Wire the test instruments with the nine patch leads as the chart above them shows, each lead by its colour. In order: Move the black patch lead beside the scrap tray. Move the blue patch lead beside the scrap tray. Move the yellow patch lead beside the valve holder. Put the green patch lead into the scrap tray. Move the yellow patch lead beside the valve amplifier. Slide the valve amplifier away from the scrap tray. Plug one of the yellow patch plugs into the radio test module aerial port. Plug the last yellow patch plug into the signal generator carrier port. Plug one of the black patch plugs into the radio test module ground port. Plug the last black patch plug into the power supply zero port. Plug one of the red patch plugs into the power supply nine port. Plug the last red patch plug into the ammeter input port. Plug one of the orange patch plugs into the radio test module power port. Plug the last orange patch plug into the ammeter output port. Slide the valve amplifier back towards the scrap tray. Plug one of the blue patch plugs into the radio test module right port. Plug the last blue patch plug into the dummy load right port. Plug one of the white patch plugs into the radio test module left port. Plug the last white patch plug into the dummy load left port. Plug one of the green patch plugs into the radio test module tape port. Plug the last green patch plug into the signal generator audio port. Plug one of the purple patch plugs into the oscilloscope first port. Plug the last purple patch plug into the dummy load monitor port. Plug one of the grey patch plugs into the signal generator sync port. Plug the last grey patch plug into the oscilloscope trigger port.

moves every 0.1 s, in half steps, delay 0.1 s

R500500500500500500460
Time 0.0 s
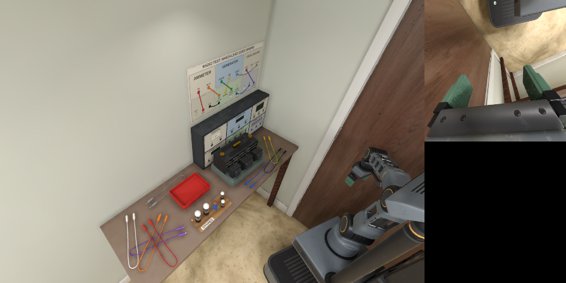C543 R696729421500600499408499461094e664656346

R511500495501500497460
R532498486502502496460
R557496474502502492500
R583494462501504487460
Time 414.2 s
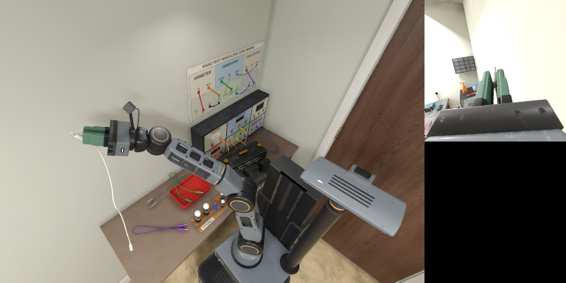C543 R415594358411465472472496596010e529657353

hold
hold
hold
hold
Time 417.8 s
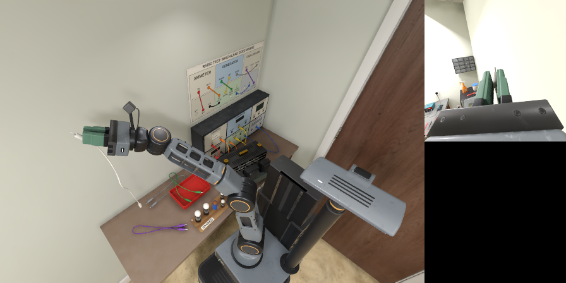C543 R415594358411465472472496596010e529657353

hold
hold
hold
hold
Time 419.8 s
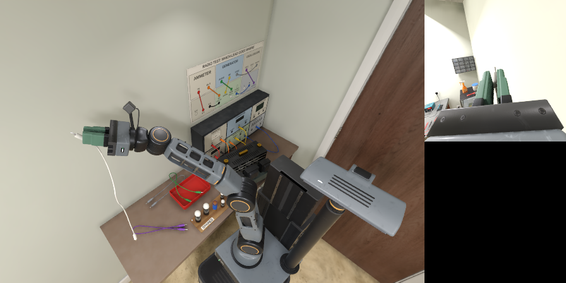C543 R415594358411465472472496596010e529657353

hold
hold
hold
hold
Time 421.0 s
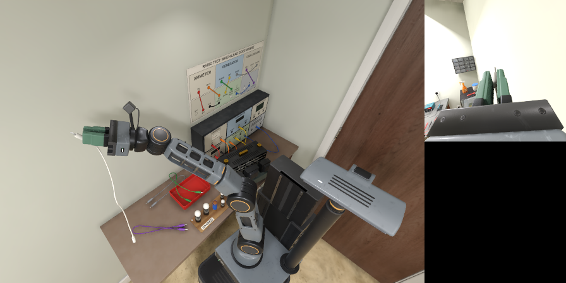C543 R415594358411465472472496596010e529657353

hold
hold
hold
hold
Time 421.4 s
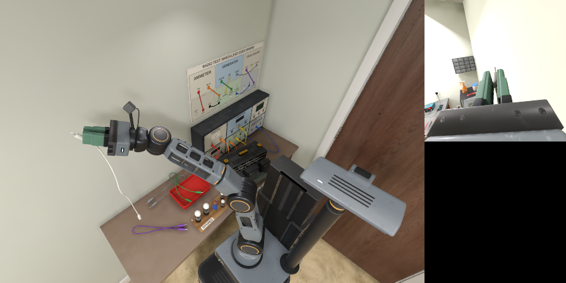C543 R415594358411465472472496596010e529657353

hold
hold
hold
hold
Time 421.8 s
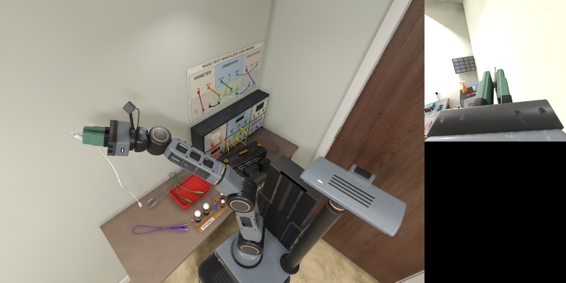C543 R415594358411465472472496596010e529657353

hold
hold
hold
hold
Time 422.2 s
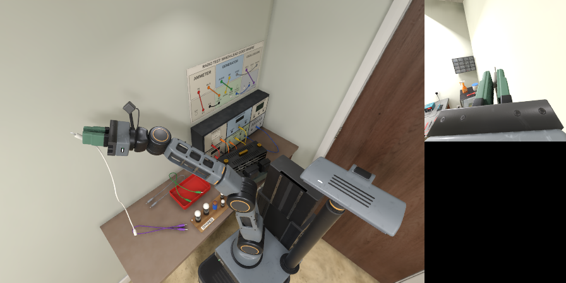C543 R415594358411465472472496596010e529657353

hold
hold
hold
hold
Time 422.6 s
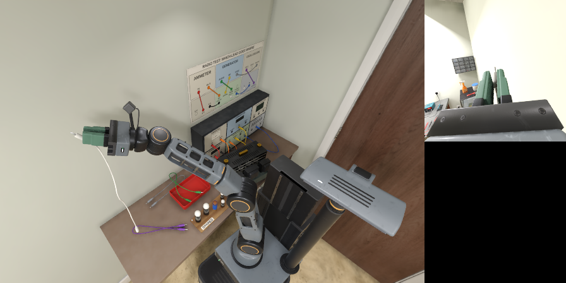C543 R415594358411465472472496596010e529657353

hold
hold
hold
hold
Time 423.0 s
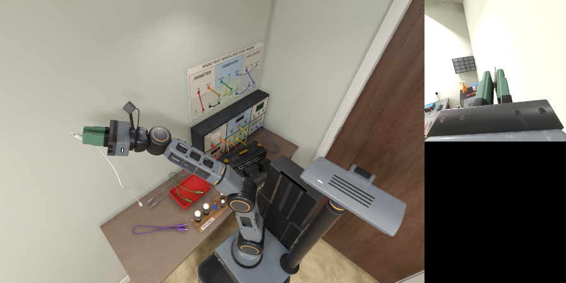C543 R415594358411465472472496596010e529657353

hold
hold
hold
hold
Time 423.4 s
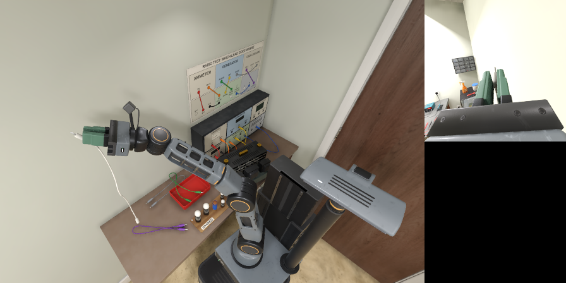C543 R415594358411465472472496596010e529657353

hold
hold
hold
hold
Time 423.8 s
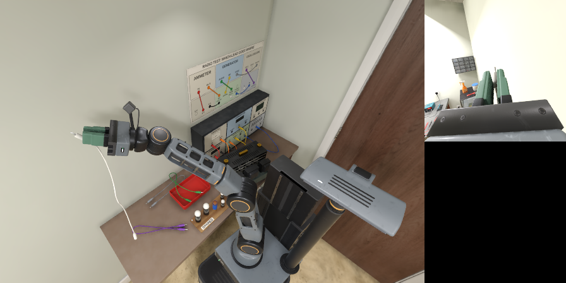C543 R415594358411465472472496596010e529657353

hold
hold
hold
hold
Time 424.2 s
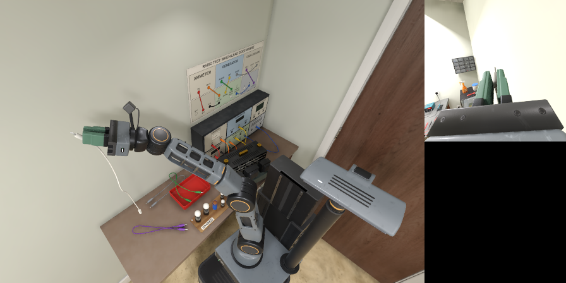C543 R415594358411465472472496596010e529657353

hold
hold
hold
hold
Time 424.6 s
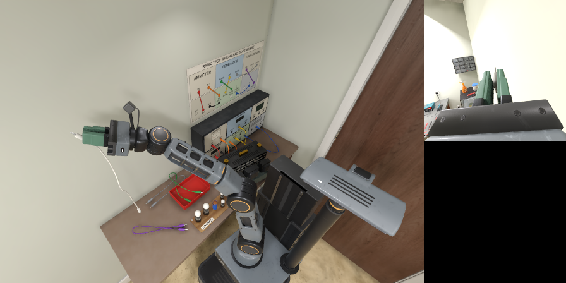C543 R415594358411465472472496596010e529657353

hold
hold
hold
hold
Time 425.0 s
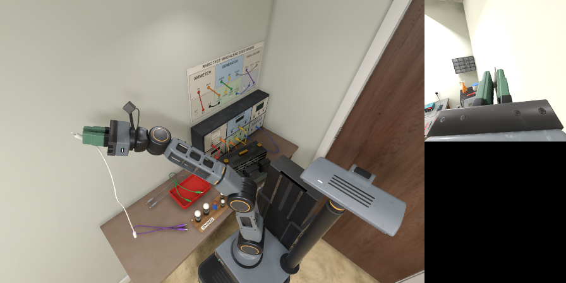C543 R415594358411465472472496596010e529657353

hold
hold
hold
hold
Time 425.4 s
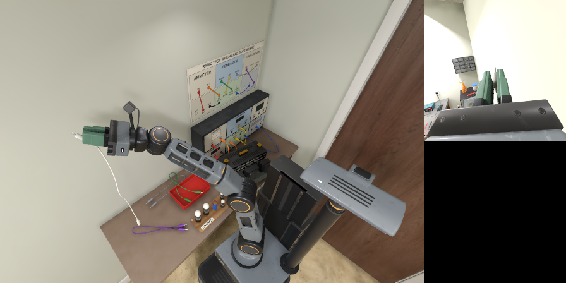C543 R415594358411465472472496596010e529657353

hold
hold
hold
hold
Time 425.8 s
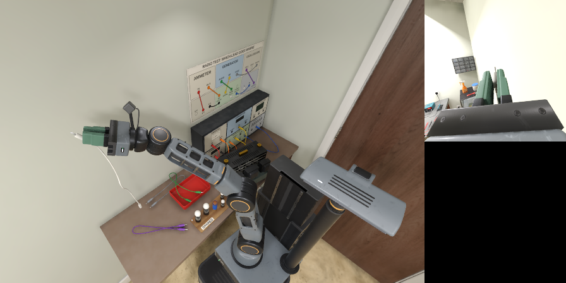C543 R415594358411465472472496596010e529657353

hold
hold
hold
hold
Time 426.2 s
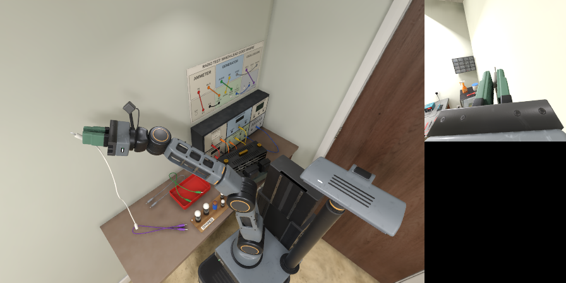C543 R415594358411465472472496596010e529657353

hold
hold
hold
hold
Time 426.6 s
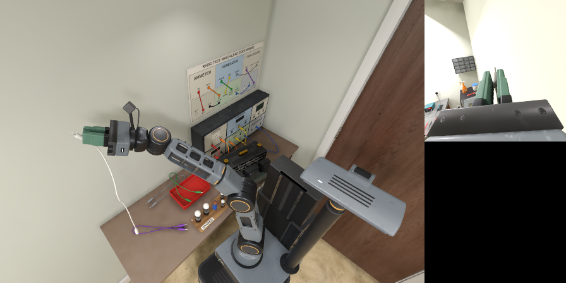C543 R415594358411465472472496596010e529657353

hold
hold
hold
hold
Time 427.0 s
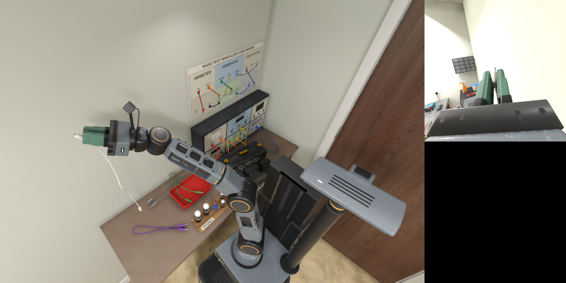C543 R415594358411465472472496596010e529657353

hold
hold
hold
hold
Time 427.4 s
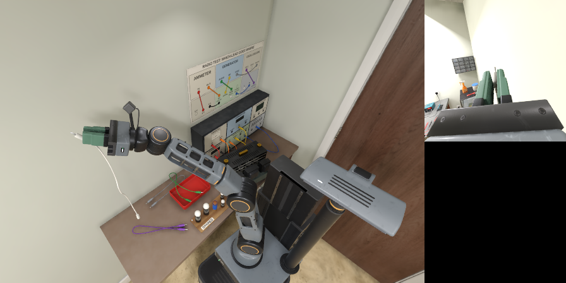C543 R415594358411465472472496596010e529657353

hold
hold
hold
hold
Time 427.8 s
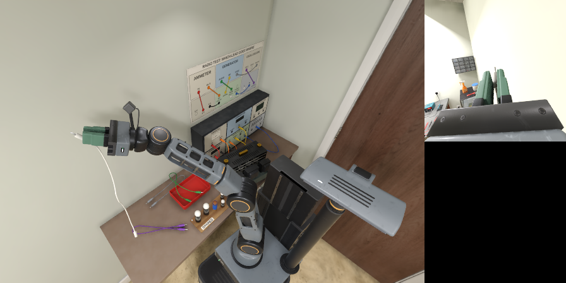C543 R415594358411465472472496596010e529657353

hold
hold
hold
hold
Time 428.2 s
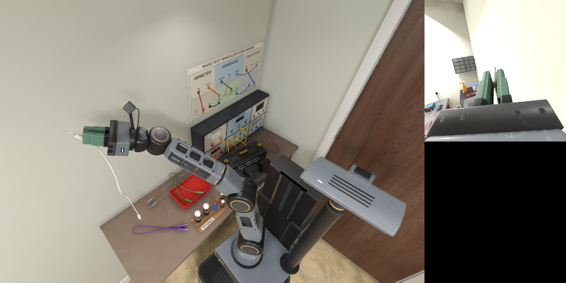C543 R415594358411465472472496596010e529657353

hold
hold
hold
hold
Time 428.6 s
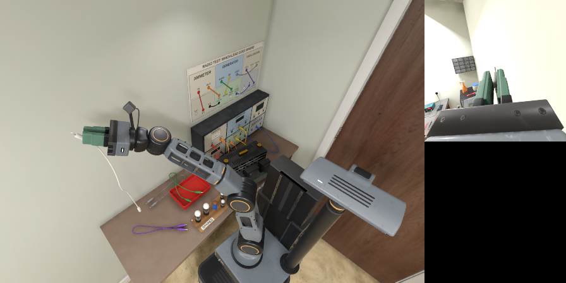C543 R415594358411465472472496596010e529657353

hold
hold
R518492510502502496500
R537484519506504494500
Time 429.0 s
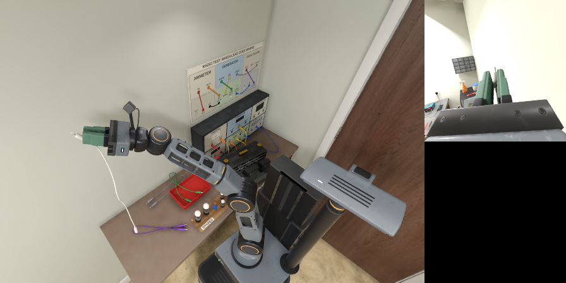C543 R415594358410465472472496596010e529657353

R555474526507508493500
R559472531507512493500
R562468536508514494500
R562468543507516496500
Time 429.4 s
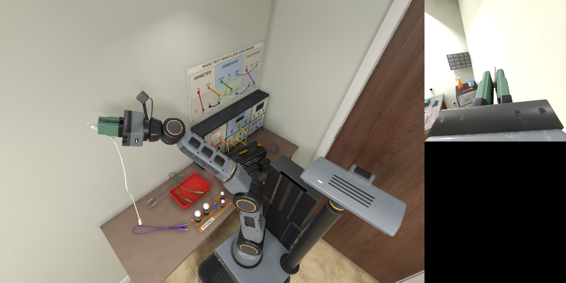C543 R428588365407471478479491597010e536656353

R567468561507520496500
R572470580507524493500
R586470601506534491500
R595470612504542488500
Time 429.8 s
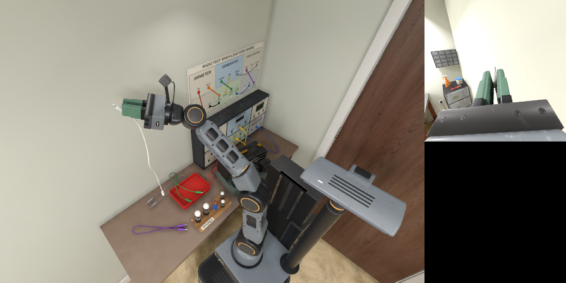C543 R444582381403477493496487599010e541655353

R609468608502548489500
R612468597502552492500
R616470577504556495500
R619472565503558498500
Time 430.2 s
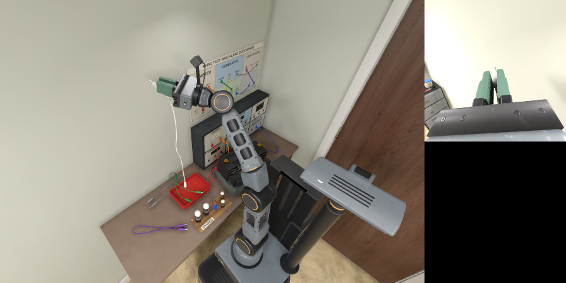C543 R464576399404483523526485596010e543655353

R620478558503556498500
R614484561503554501500
R609486579504556502500
R610486598507556503500
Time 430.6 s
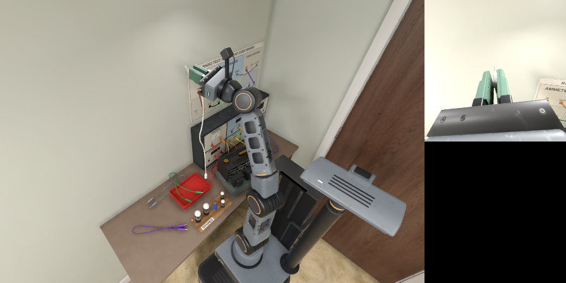C543 R489572412420482558560483578010e547655348

R606486617509554503500
R599486624511550505500
R584490610509544503500
R572494594508536502500
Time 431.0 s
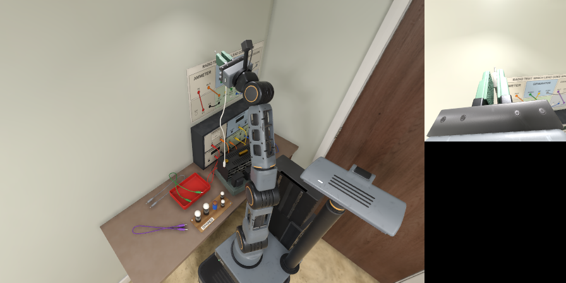C543 R511569435447477581584480550010e546655354

R561498570508528502500
R553502559507524500500
R548502547507522500500
R545500542507522500500
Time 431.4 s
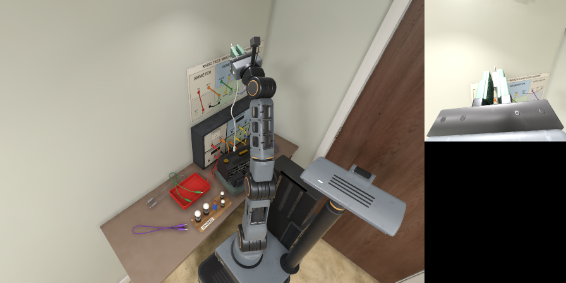C543 R525569450465471589593478529010e546657363

R536500536508518502500
R525500527508512502500
R512498514
R502498503502502499500
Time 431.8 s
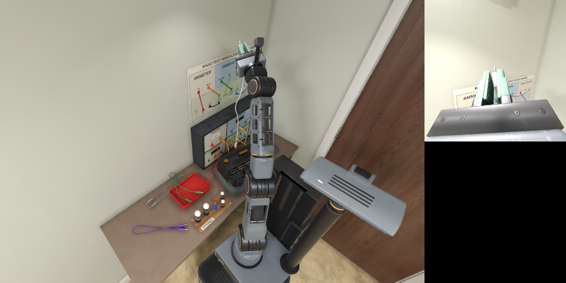C543 R530569456474467591596478519010e546657365

hold
R499500498
hold
hold
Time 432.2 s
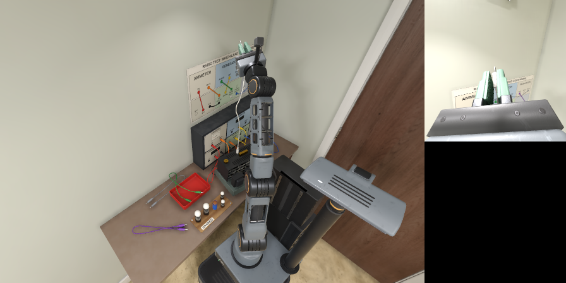C543 R530569456474467591595477519010e546657365

R500500500
hold
hold
hold
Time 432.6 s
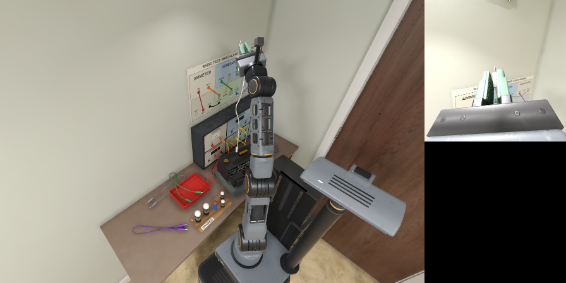C543 R530569456474467591595477519010e546657365

hold
hold
hold
hold
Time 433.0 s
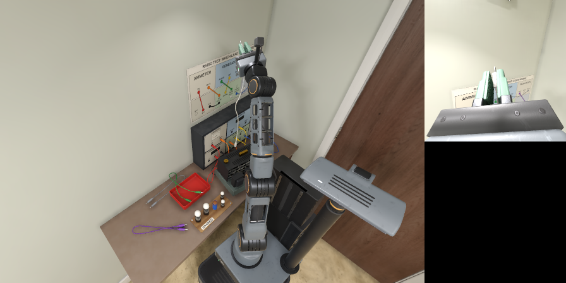C543 R530569456474467591595477519010e546657365

hold
hold
hold
hold
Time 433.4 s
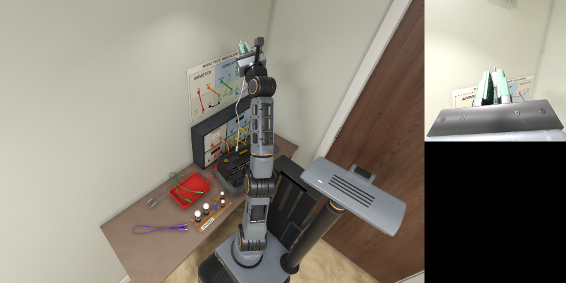C543 R530569456474467591595477519010e546657365

hold
hold
hold
hold
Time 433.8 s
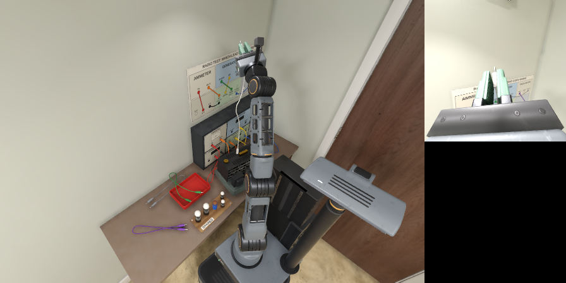C543 R530569456474467591595477519010e546657365

hold
hold
hold
hold
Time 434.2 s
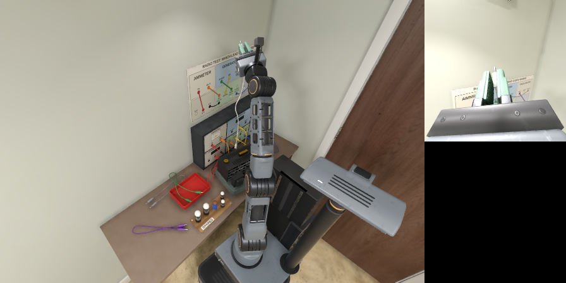C543 R530569456474467591595477519010e546657365

hold
hold
hold
hold
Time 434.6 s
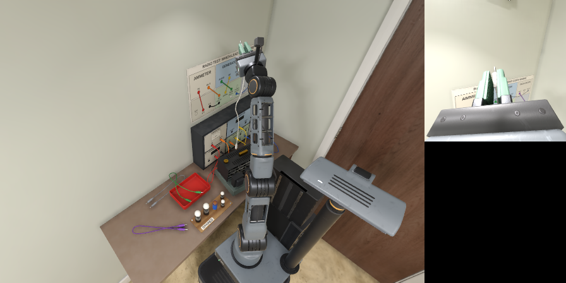C543 R530569456474467591595477519010e546657365

hold
hold
hold
hold
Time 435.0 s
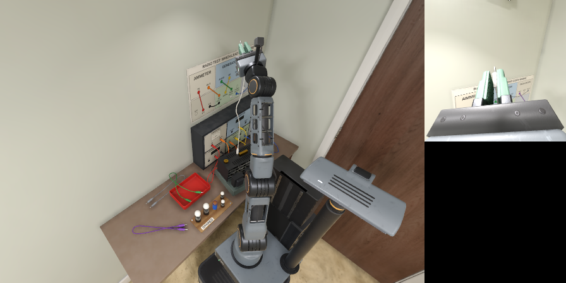C543 R530569456474467591595477519010e546657365

hold
hold
hold
hold
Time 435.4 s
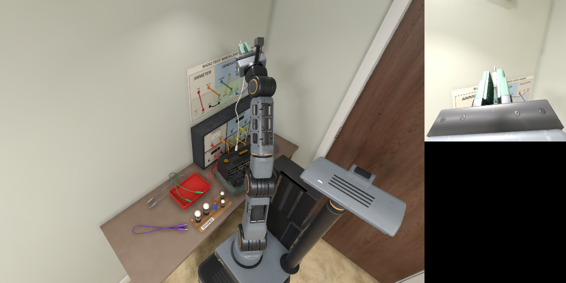C543 R530569456474467591595477519010e546657365

hold
hold
hold
hold
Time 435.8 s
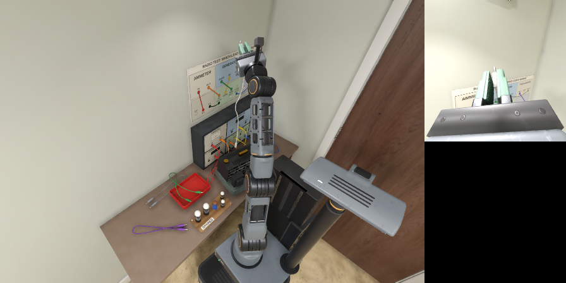C543 R530569456474467591595477519010e546657365

hold
B499500500
B494500499
B484500497
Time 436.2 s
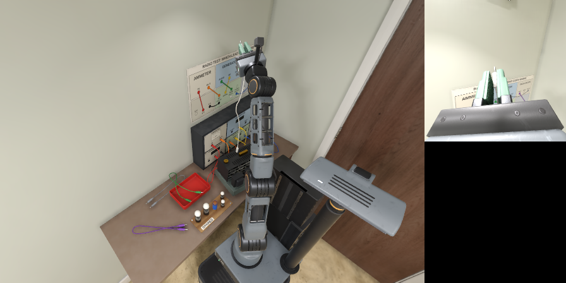C543 R531569456474467591595477519010e547657366

B472500494
B461500491
B452501489
B444501488
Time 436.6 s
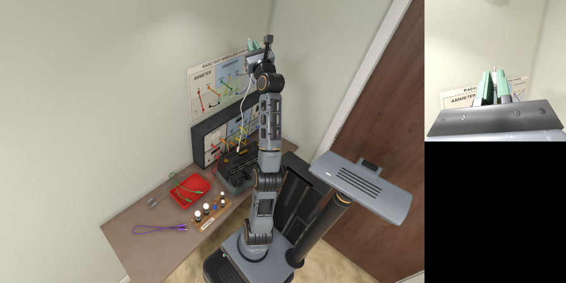C543 R545569466476467591596477517010e559657375

B438501488
B433501489
B431501488
B431501488
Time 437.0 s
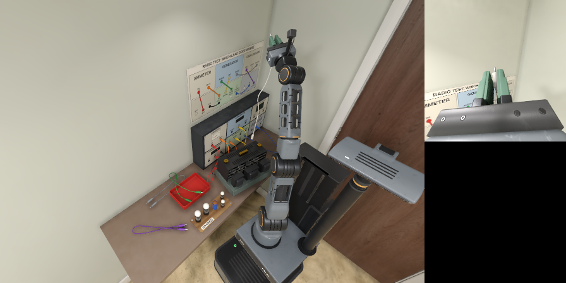C543 R571569483479467592596477514010e581657392

B432501488
B435501488
B441501490
B447500491
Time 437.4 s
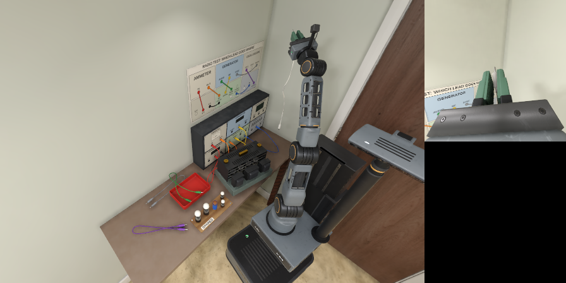C543 R597569499482467593597477510010e604657408

B456500493
B466500493
B477500494
B488500497
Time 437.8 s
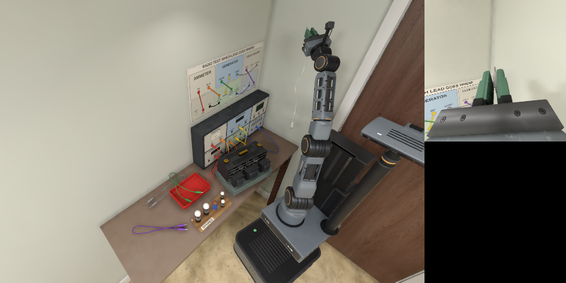C543 R612569508484467593597477509010e617657416

hold
hold
hold
hold
